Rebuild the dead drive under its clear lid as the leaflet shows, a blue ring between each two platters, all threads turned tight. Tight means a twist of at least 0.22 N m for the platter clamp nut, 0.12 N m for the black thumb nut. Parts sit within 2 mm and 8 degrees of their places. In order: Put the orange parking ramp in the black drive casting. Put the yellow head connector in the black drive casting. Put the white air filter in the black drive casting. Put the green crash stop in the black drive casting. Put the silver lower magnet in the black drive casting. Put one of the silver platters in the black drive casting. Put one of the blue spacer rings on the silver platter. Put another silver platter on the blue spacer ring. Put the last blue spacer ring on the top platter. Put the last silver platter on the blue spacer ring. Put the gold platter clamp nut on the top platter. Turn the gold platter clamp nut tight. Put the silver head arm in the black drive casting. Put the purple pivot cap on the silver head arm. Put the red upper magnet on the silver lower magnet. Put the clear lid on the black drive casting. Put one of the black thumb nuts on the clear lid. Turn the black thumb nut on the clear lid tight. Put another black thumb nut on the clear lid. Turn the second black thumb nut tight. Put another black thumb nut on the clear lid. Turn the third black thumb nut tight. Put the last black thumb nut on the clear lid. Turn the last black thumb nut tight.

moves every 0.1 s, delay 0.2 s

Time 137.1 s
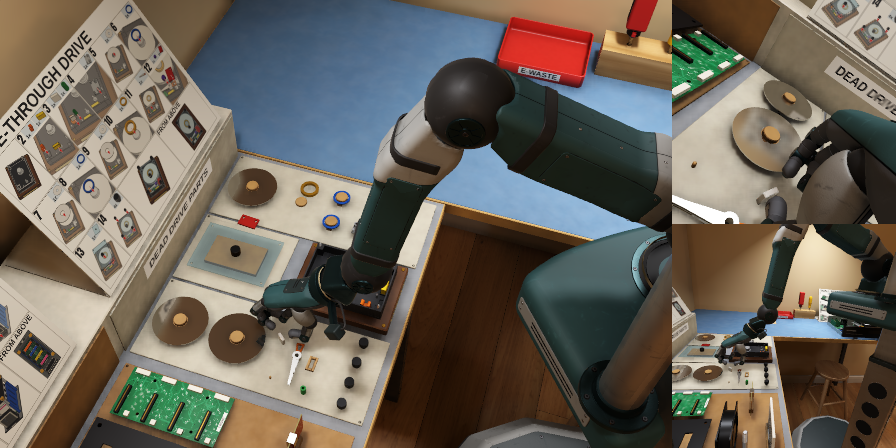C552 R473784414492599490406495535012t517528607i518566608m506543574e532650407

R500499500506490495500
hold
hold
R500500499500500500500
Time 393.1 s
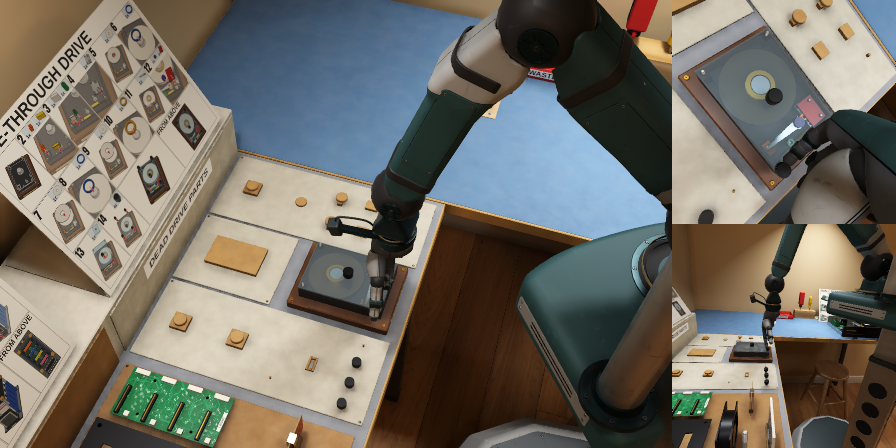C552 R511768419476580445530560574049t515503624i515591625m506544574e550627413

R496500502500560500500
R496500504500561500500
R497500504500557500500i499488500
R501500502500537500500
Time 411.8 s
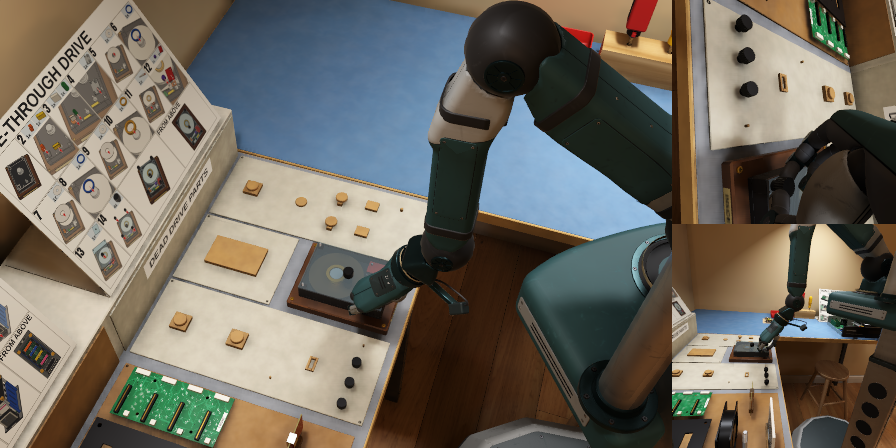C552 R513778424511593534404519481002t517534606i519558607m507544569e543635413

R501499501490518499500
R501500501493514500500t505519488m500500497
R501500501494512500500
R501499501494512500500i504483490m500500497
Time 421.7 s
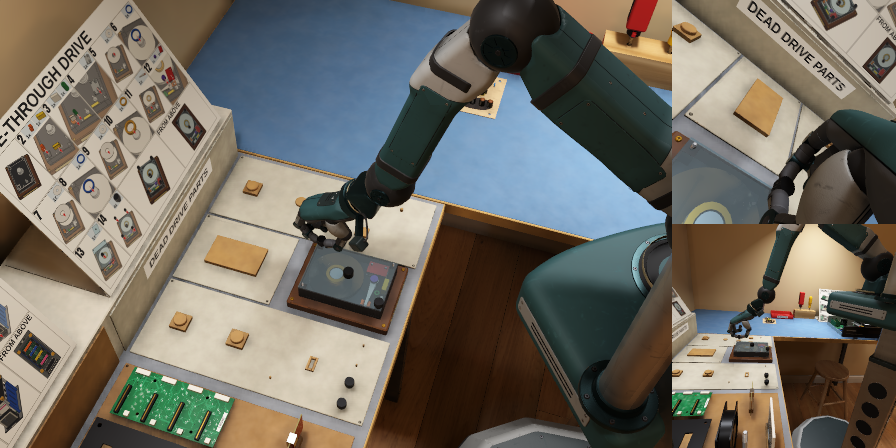C552 R489775455500600499413501550003t518533606i518558608m506545563e545640427

R501502501
hold
hold
R500501500501500503500
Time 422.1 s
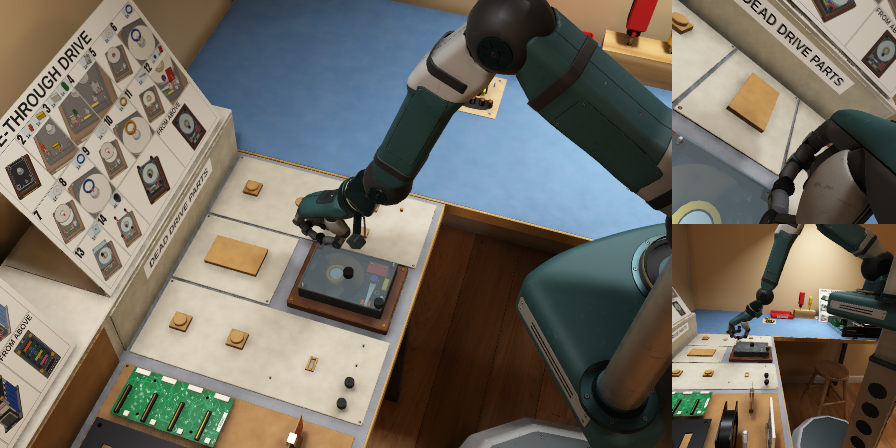C552 R489776456500600500413500550003t518533606i518558608m506545563e545642428

R500503500502500504500
R500506500502500503500
R499507501
hold
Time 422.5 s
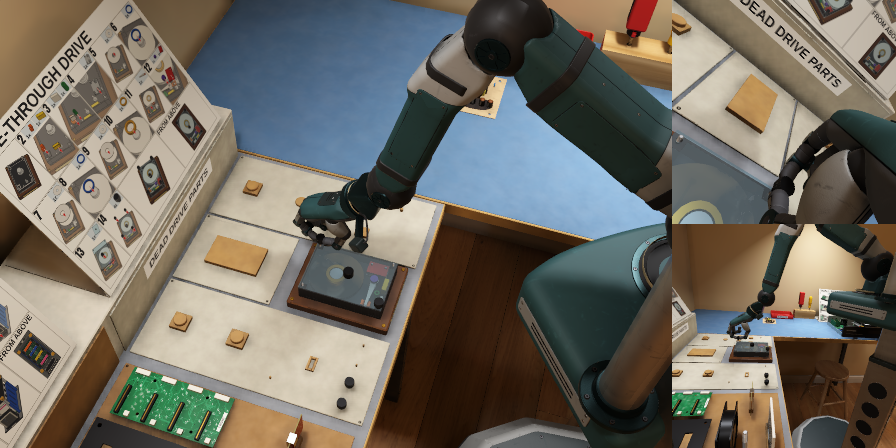C552 R489777456497600502413496550003t518533606i518558608m506545563e544643428

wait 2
R500501500t500504499i501494497
Rt500501500i500498499
Rt500499500i500501500
Rt500497500i500503500
Rt500495500i500505499
Rt498484500i498518499m500499505
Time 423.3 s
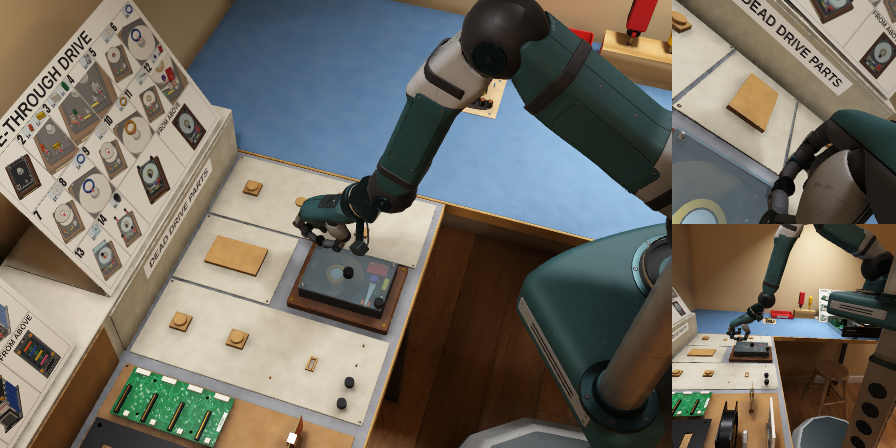C552 R489778456496600502413496550005t518532606i518560608m506545563e544644429

Rt497481509i497526511m500498507
Rt498480516i498522517m500498508
Rt499486515m500500506
Rt499488511i500502506m500501504
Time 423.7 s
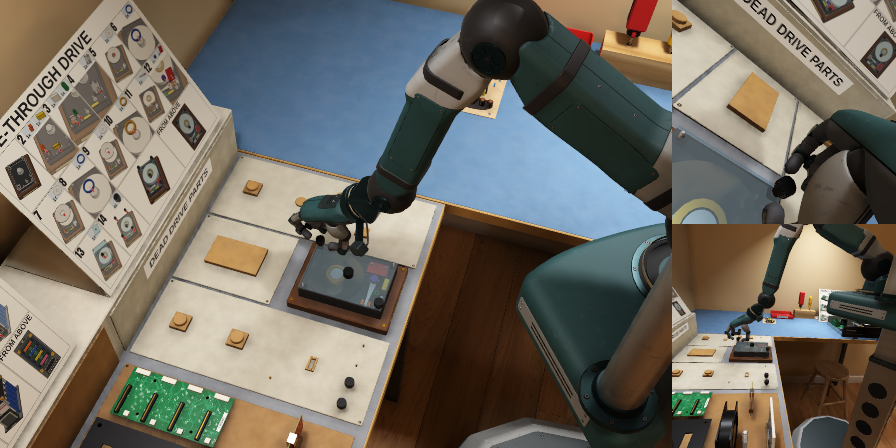C552 R489778456496600502413496550031t516516611i515582616m506543569e544644428

Rt498485506i500501502
Rt498483503
R504512498t497482500m500500501
R504506497t499480499
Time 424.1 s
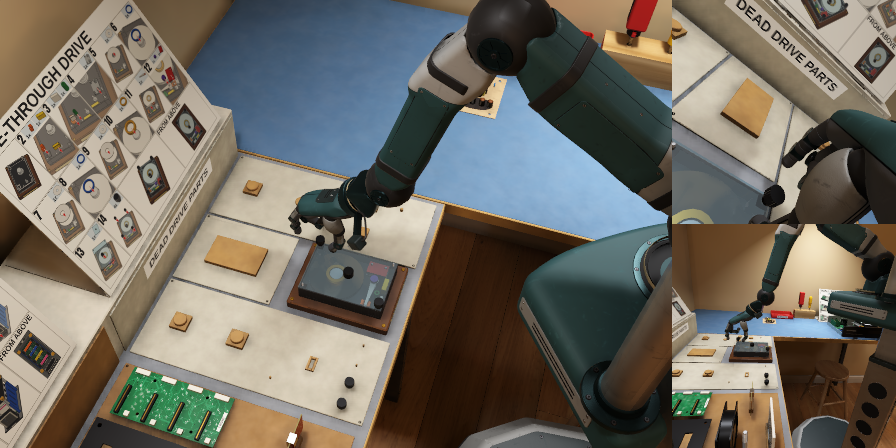C552 R488775456497600502413496550035t517516624i515589625m506544574e545642428

R504498497501499500500t498478498
R503490499502493494500t498481498
R500484500504486487500t499495499
R499483500505477479500t500505501
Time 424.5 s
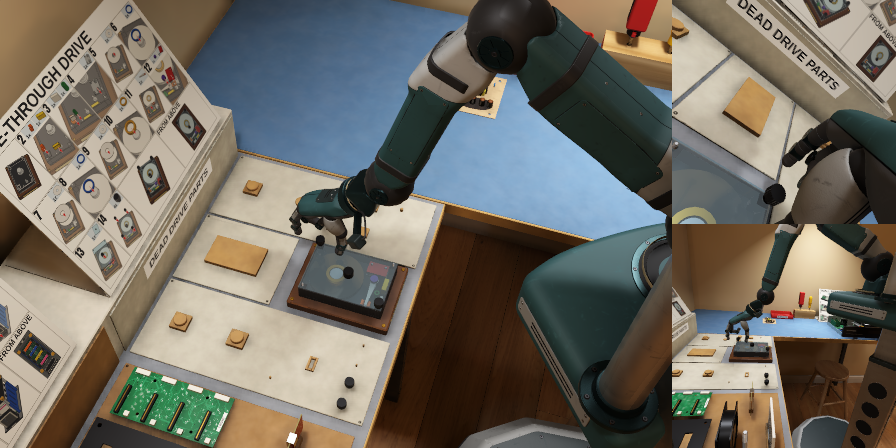C552 R489774456499600502413498549053t516498624i515590625m506544574e546640427

R500486500504469473500t500508501
R500487500502464471500
R500488499500462471500
R501489499497460473500
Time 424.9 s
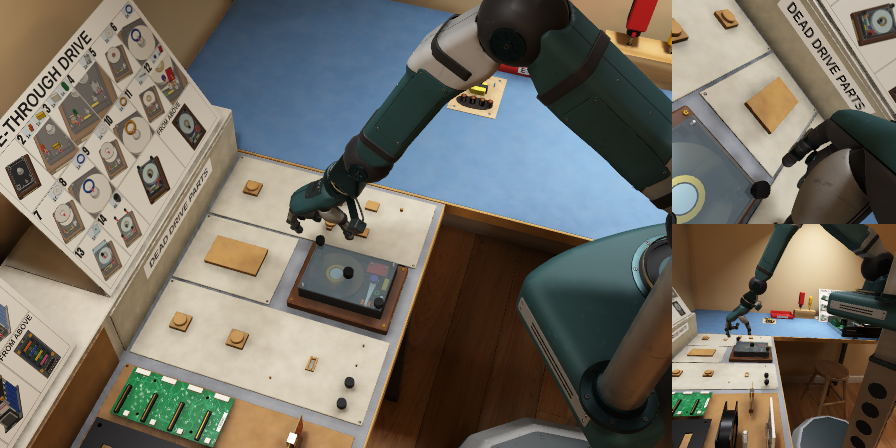C552 R490768456527595513405525516051t515501624i515590625m506544574e547637425

R501489499495459475500t500501500
R501492499496455481500
R500495498497449488500
R500499497499446494500
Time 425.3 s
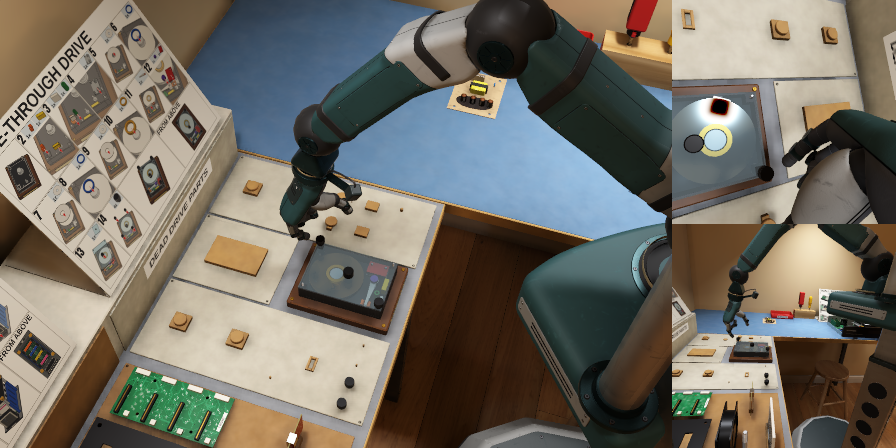C552 R491763457547582532426557464049t515503624i515590625m506544574e542643425

R500501497499444498500
R500502498500443499500
R499502500500443500500
R500502501500444500500
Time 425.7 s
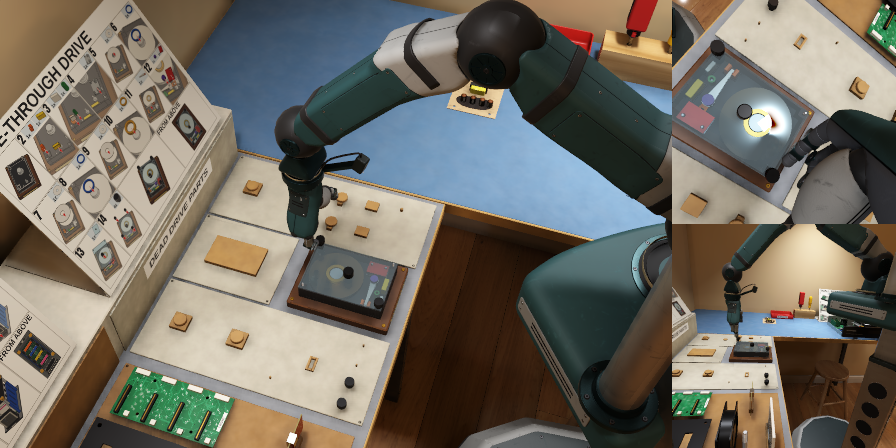C552 R490763457517580558477560424049t515503624i515590625m506544574e542642422

R499502502500445500500
R499501502500451500500
R499501502500457500500
R499501502500467500500
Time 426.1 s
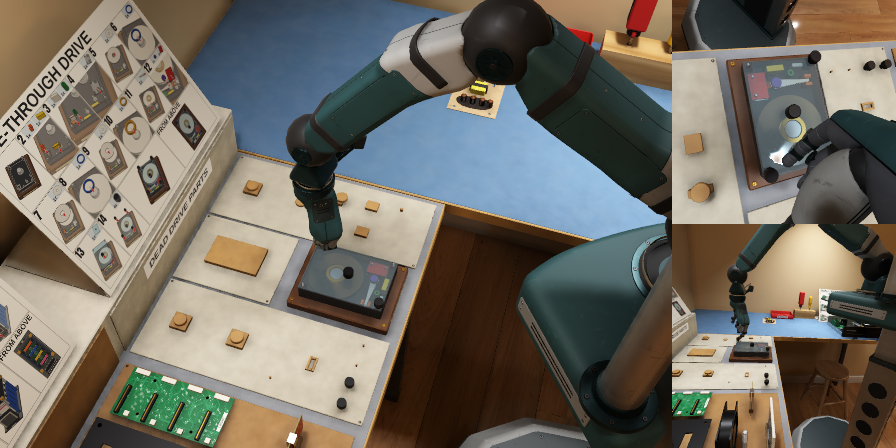C552 R488764457472580553538560430049t515503624i515590625m506544574e543639422

R499501502500478500500
R499501501500489500500
hold
hold
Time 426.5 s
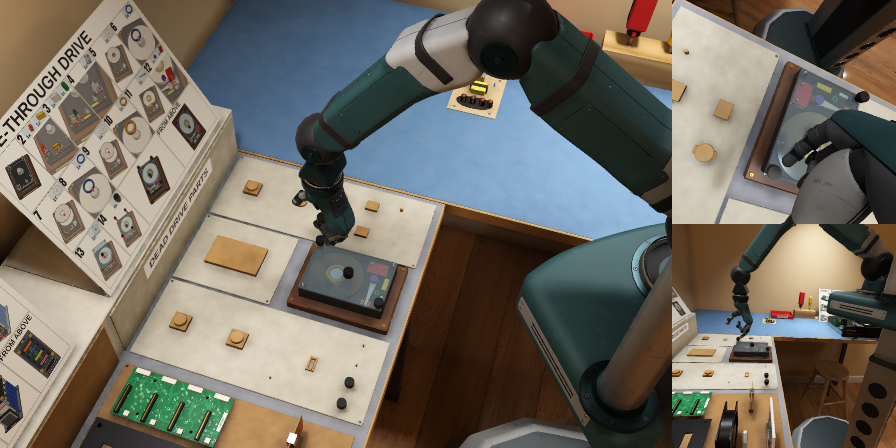C552 R486764457452580537563560451049t515503624i515590625m506544574e544639423

hold
R500503500
R500507500
R500509500
R500507501
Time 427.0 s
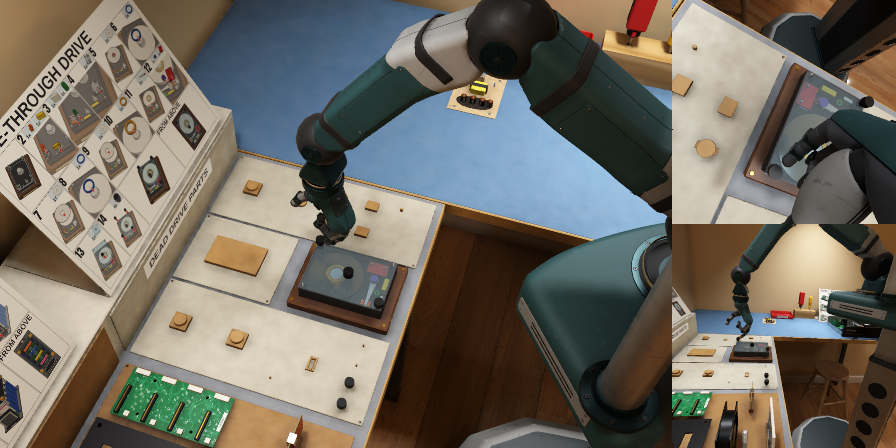C552 R486765457452580536564560452049t515503624i515590625m506544574e543640423

R497504503
R494501505500504500500
R497500505500524500500
R501500505500545500500
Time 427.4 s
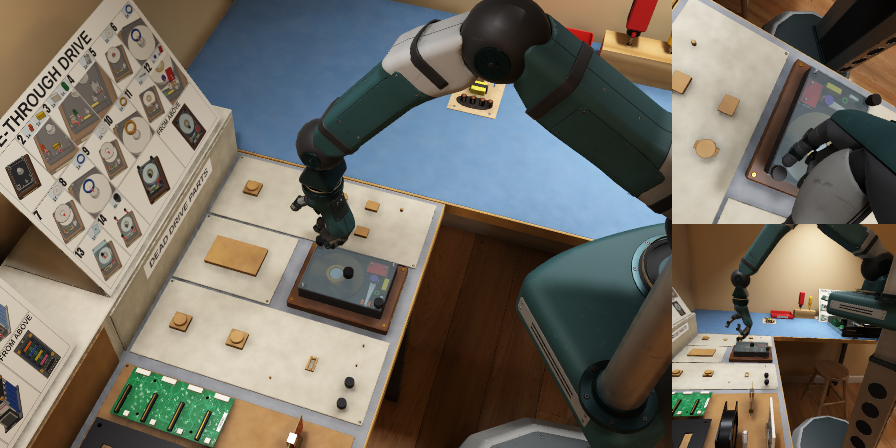C552 R486767458452580537563560451049t515503624i515590625m506544574e542642424

R503500504500557500500
R504500503500560500500
R505500502501561501500i499496500
R506500501501560501500i499495500
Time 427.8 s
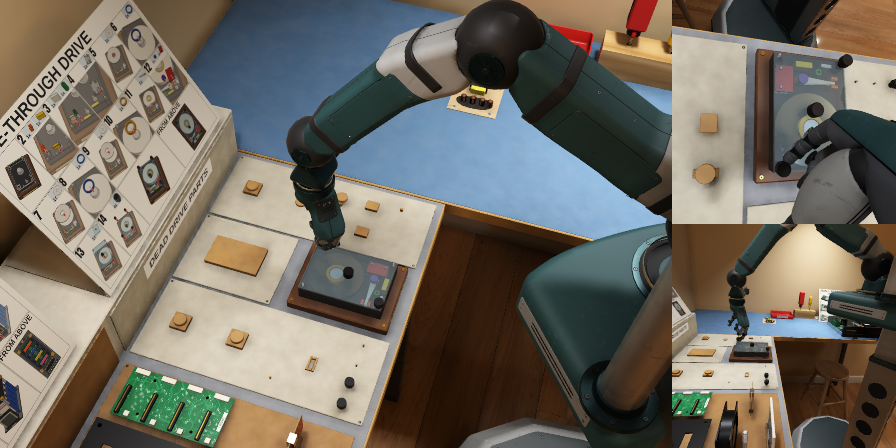C552 R488767460483580557524560423050t515503624i516593625m506544574e541645424

R505500500501560501500
R505500499500560500500i499494500
R505500498500560500500
R504500497500560500500i498493501
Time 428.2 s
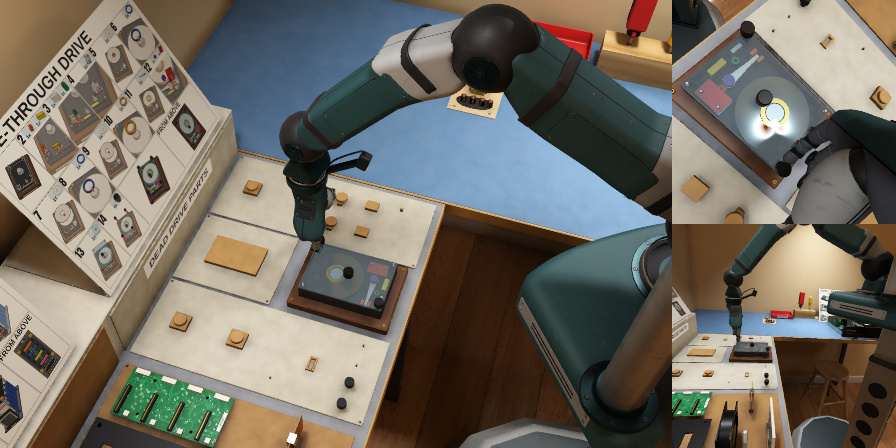C552 R492767459531580551459560432050t515503624i516593625m506544574e541647426

R503500496500560501500
R503500495500561501500i499492501
R502500495500561500500
R501500495500561500500i500492501
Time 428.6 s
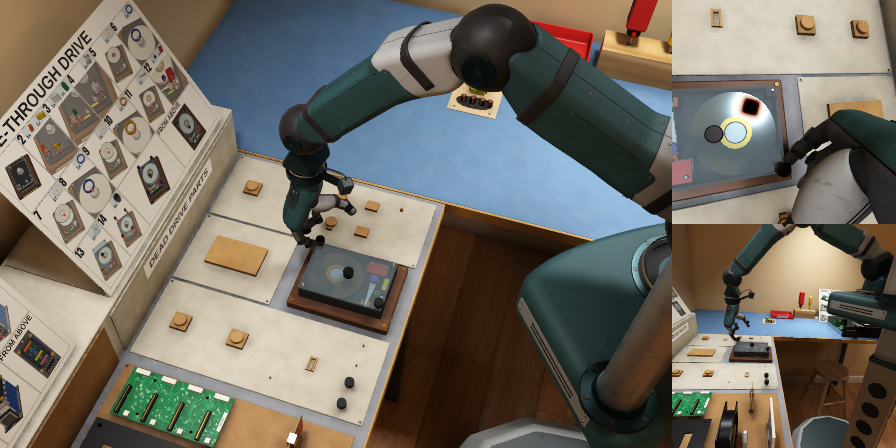C552 R494767456559580511421560485050t515503624i514592625m506544574e542647428

R500500495500560500500
R499499494500560500500i500492501
R498500495500560500500
R497500496500561500500i500491500
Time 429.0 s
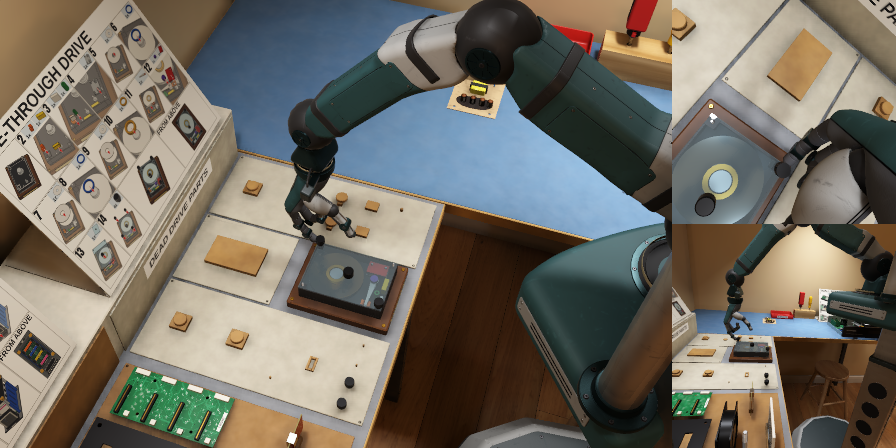C552 R493767452547580463437560549049t515503624i515591625m506544574e543645429

R497500497499560499500
R497500497499561499500
R496500498499560499500
R496499499500560500500i500491501
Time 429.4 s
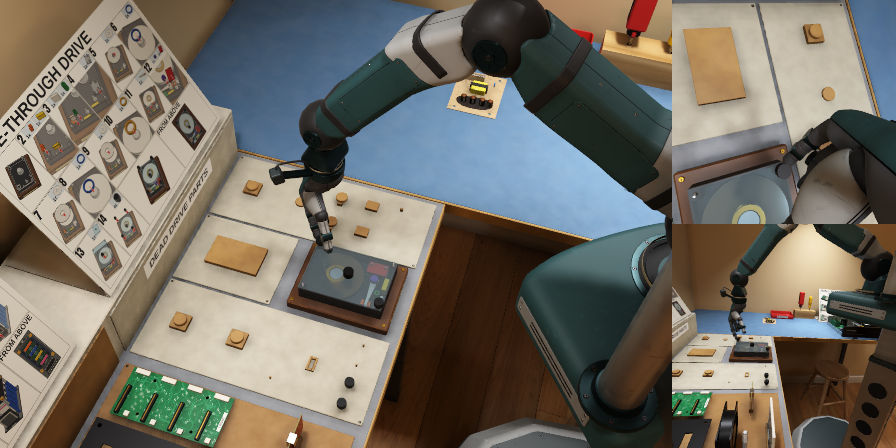C552 R489767450504580440495560580049t515503624i515591625m506544574e544643428

R496500501500560500500i500490501
R496500502500560500500
R497500502499560499500
R497500503499561499500i499490500
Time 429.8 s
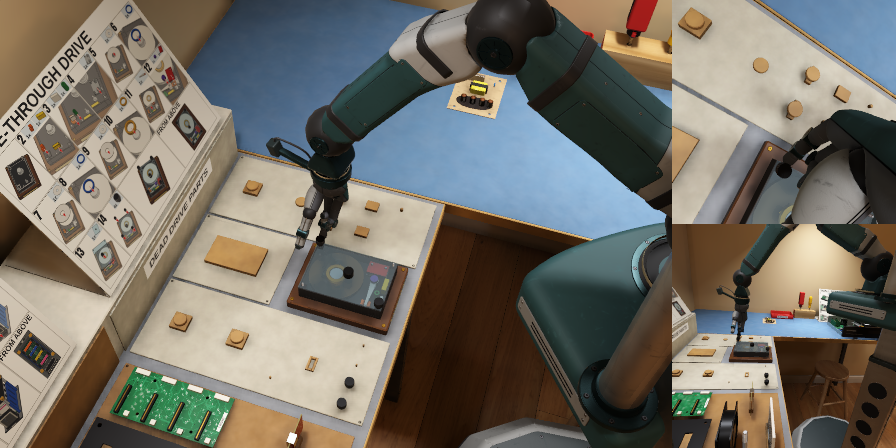C552 R485767452457580457556560557049t515503624i516592625m506544574e545641427

R497500504500560500500i499489500
R498500504500557500500
R502499501500537500500
R505499498500512500500
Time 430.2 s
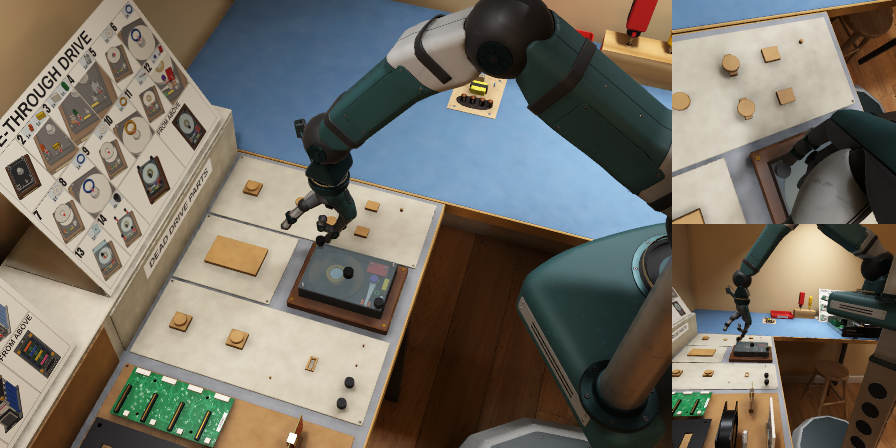C552 R484768456440580503580560496049t515503624i515591625m506544574e543641425

R504499498500480501500
R502500499500456501500
R501500499500443500500i500496500
R500500499500440500500i501499501
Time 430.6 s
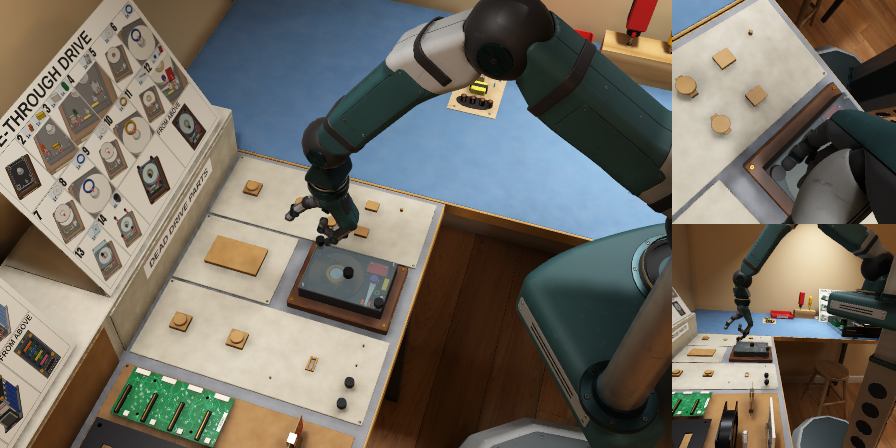C552 R486767455440580504580560495046t515503624i514585625m506544574e544640425

R500500499500440500500i501500501
R500500499500441500500i501501500
R501500499500441500500i501501500
R501500499500441501500i501502500
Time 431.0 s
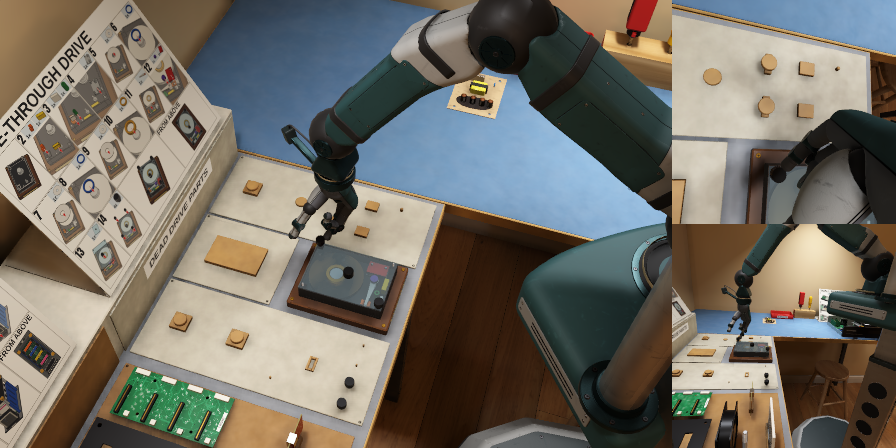C552 R487767453457580458557560556046t515503624i514585626m506544574e545641428

R502500499500440501500i501502500
R502500499500440500500i500503500
R502500500500440500500
R502500500500440500500
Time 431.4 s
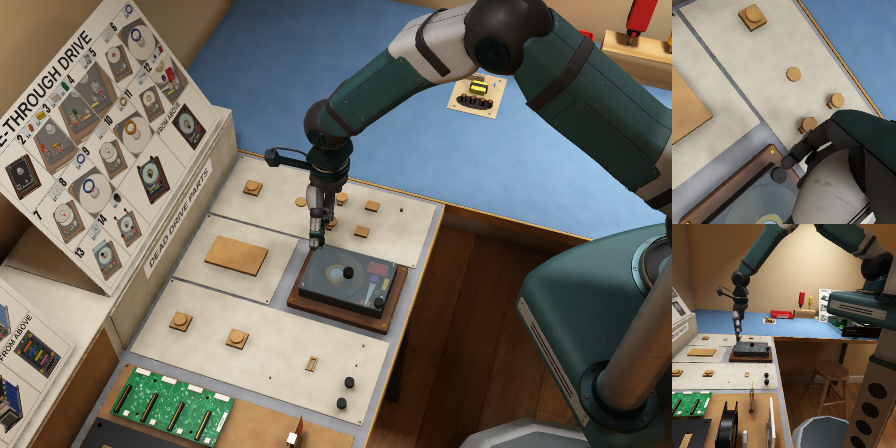C552 R489767452503580440496560580047t515503624i516587626m506544574e544644430

R502500501500441500500i500501499
R502500501500441500500
R501500502500441500500
R500499502500441500500i500501500
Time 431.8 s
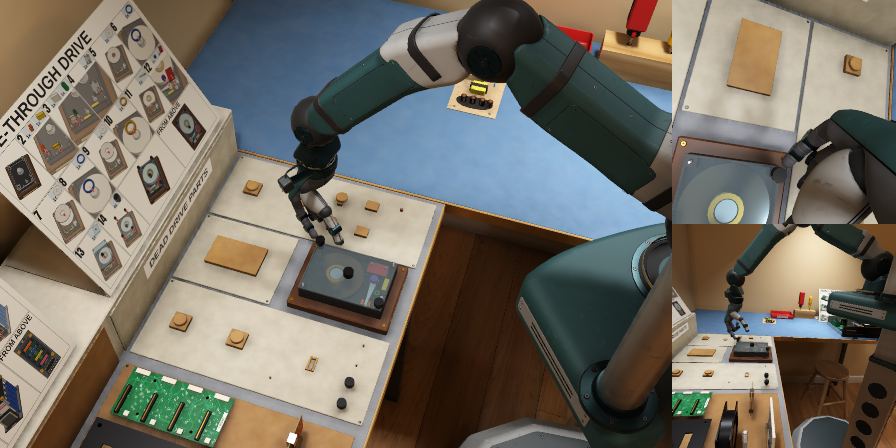C552 R491768453547580462438560550048t515503624i515589625m506544574e542647429

R500499501500440500500
R501500501500440500500
R500500502500441500500
R500500502500441500500
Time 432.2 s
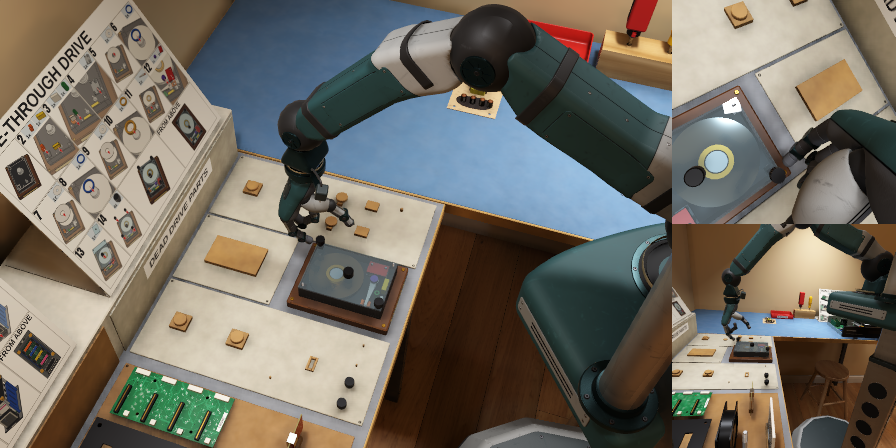C552 R492767455559580510421560487049t515503624i515591625m506544574e541648427

R499500501500441500500
R499500501500440500500
R499500501500440500500
R499500501500441500500
